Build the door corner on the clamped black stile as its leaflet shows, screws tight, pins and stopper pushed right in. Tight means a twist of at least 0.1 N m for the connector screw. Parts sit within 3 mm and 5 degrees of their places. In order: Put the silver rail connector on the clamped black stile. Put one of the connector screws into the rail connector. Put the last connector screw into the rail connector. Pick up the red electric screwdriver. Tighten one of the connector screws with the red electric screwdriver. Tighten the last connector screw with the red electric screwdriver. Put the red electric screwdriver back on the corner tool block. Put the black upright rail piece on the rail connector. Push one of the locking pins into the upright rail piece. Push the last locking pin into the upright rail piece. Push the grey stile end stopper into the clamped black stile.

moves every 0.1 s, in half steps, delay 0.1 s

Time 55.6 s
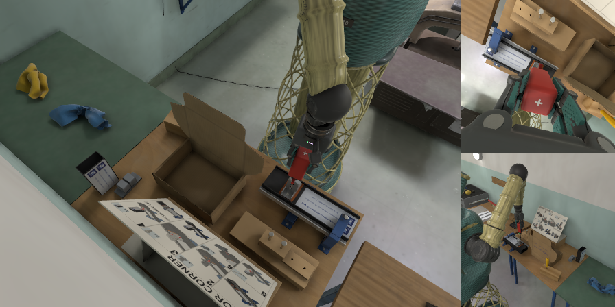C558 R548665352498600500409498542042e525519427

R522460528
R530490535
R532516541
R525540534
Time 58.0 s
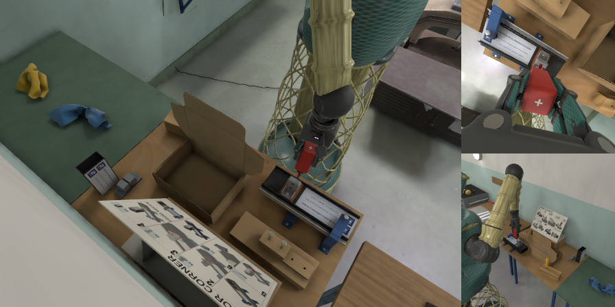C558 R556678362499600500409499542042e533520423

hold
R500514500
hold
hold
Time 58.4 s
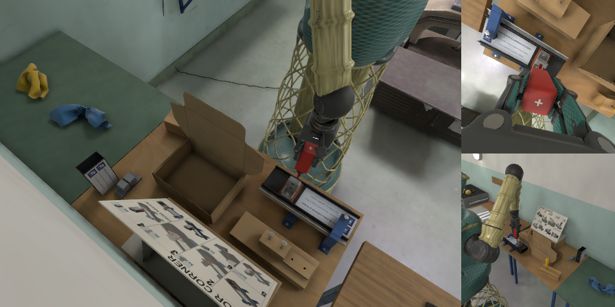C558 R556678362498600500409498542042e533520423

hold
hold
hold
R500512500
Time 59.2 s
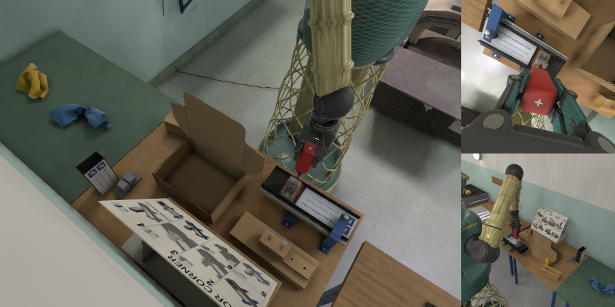C558 R556679362498600500409498541042e533521423

hold
hold
hold
R501512502
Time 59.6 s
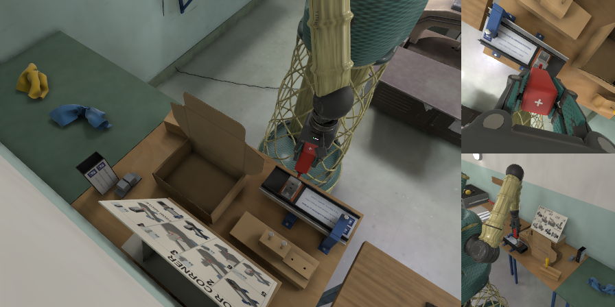C558 R556679362499600501408499540042e532521423

hold
hold
hold
R500504500
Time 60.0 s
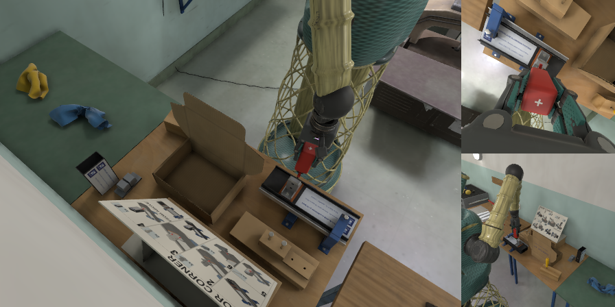C558 R556679362498600500409498540042e533521423

R500494500
R500472500
R500448503
R495416507
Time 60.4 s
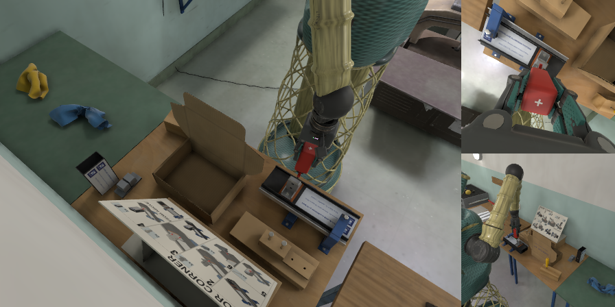C558 R555677361499600500409498541042e533519424

R490394516e471444567
R475426533
R457448539
R442462552
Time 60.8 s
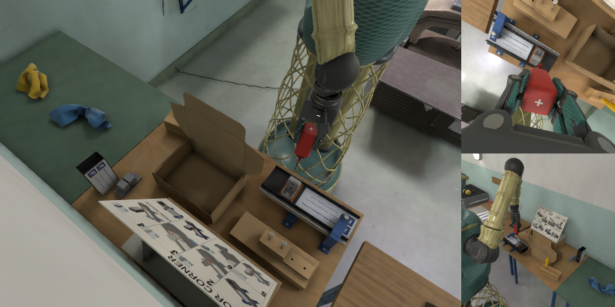C558 R551660366498600499409498542042e528510436

R432468569
R428472580e446472574
R427474579
R423478574
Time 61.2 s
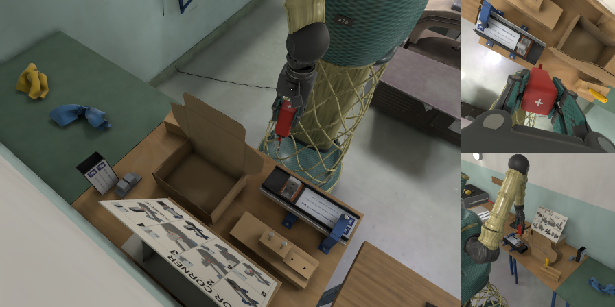C558 R536654381498600499409499542042e518502451

R425478573
R427476576e451482583
R426474577
R423476577
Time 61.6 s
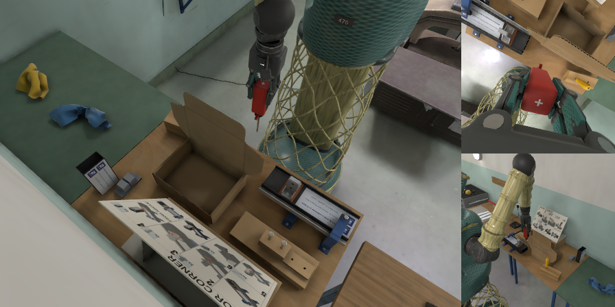C558 R520649397498600499409499542042e507498469

R425478576
R426478574e458498595
R425480573e458502598
R422484572
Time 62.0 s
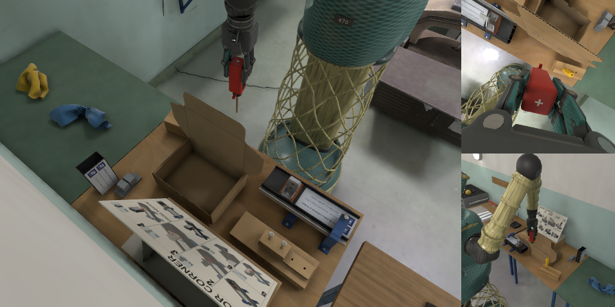C558 R503644414498600499409499542042e497496490

R418488571
R416492567
R416496565e464518583
R413502561501500502500e463524578
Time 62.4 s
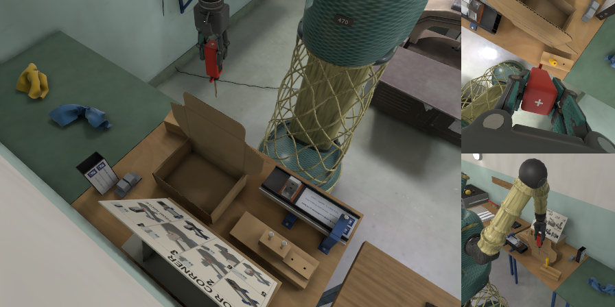C558 R485642429498600499409499542042e490497510

R412508557
R416522542
R422536524
R426552500e451536477
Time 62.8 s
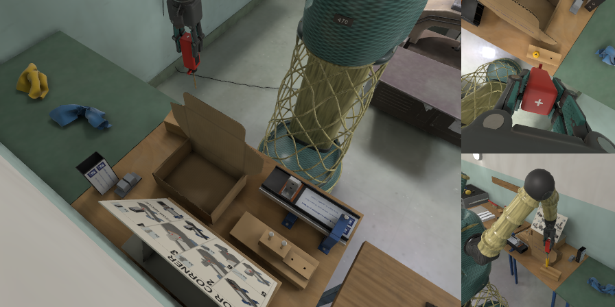C558 R466646440499600499409499542042e481503525

R431566484
R438578473
R447580468
R462574472e456546435
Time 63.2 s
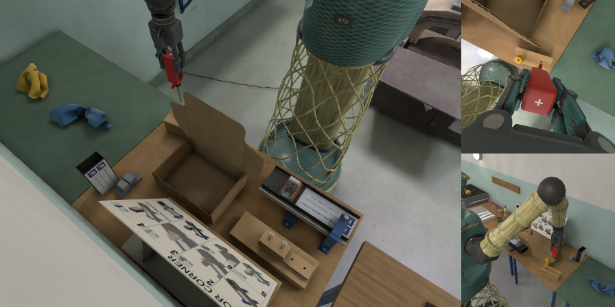C558 R451662436499600500409499542042e470512516

R475566482e464542449
R485550491e479528461
R495532497e490516472
R500512497e496506485
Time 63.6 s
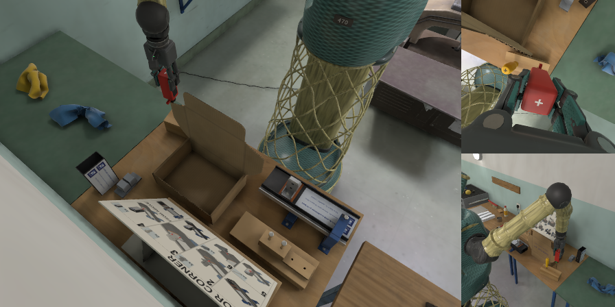C558 R446675433498600500409498542042e462521505

R503500498500500500500e499502496
hold
R501498502
hold
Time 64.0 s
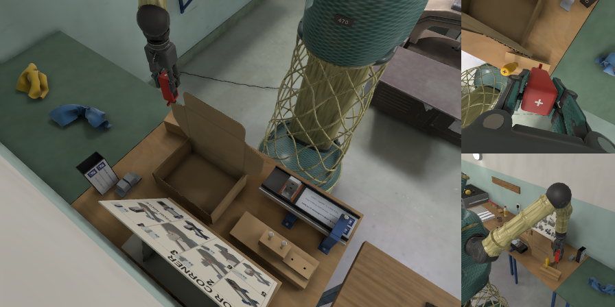C558 R446676433498600500409498542042e462521503

R504502505
R506508511
R508514514
R510518515
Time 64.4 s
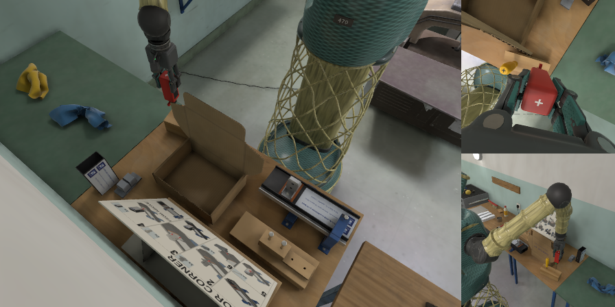C558 R447678434498600500409498542042e462521502

R506518511500500497500
R502518503
R501520502500500500500
R503522500
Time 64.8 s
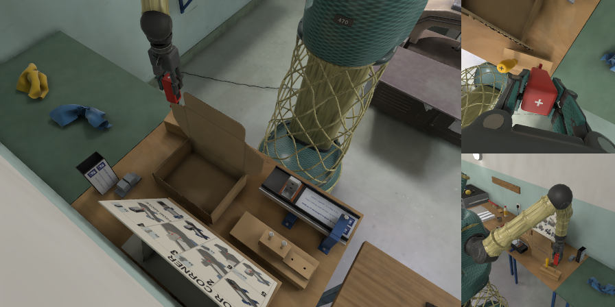C558 R448683436500600500409500542042e460523501

R503528500
R502534499e488520472
R501538502e488522469
R500538500e491522466
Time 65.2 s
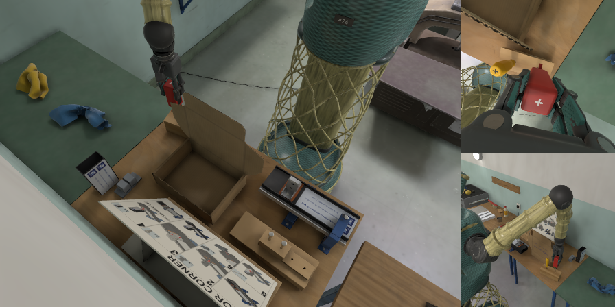C558 R448690436499600500409499542042e458527494

R502532499e492520473
R503524500e496516475
R503514500e499510483
R502508499e498506491
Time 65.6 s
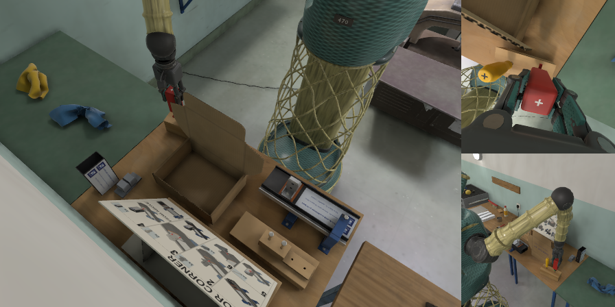C558 R448697436499600500409499542042e457531488

R500502500e499504498
hold
hold
hold
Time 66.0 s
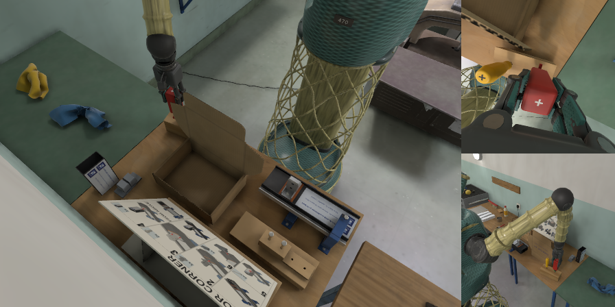C558 R448698436500600500409499542042e456532487

R502500499500500500517
hold
hold
hold
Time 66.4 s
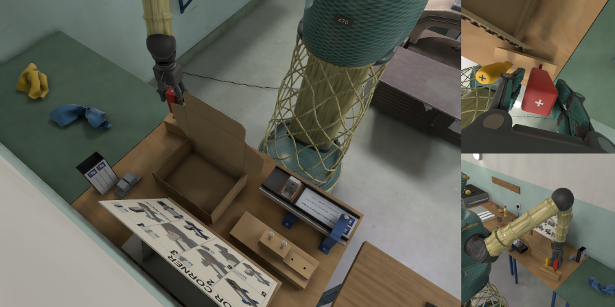C558 R448698436500600500409500542059e456532487

R502496499
R502484499
R502468499
R499444498500496500500
